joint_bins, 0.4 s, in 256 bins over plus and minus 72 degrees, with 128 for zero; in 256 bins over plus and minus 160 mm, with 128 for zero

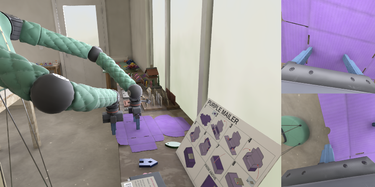R joints 66 23 -102 97 65 -72 -18, 649 38 22, -1 0 -100, 99 14 -1, 0. L joints 65 35 -97 87 69 -69 66, 779 151 15, 0 0 -100, 14 -99 0, 100. Torso joints 868. Base. Camera 779 -999 560, 3 96 -29, 100 -4 -4

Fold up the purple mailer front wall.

130 131 131 130 133 132 125 0 128 128 128 128 128 128 128 234 128 128 128 128
